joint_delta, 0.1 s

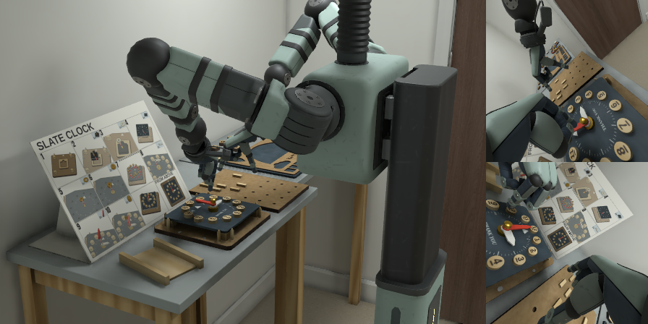R joints 125 39 31 134 30 35 -31, 423 -175 99, -1 -1 -100, 97 26 -1, 59, tips 12 -11 103, 12 85 105, 5 36 62, -8 34 55. L joints 114 21 47 117 15 3 -76, 407 -10 106, 1 1 -100, -25 97 0, 0, tips 18 -37 67, 15 -40 105, 5 -36 62, -8 -34 55. Torso joints 769. Base. Camera -424 1337 741, 45 -83 -34, -88 -48 0

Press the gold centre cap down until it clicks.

R500500500500500500501500t500500500i500503499m500500500r500500500 L477476500471484486471500t500500500i500500500m500500500r500500500 B500500500
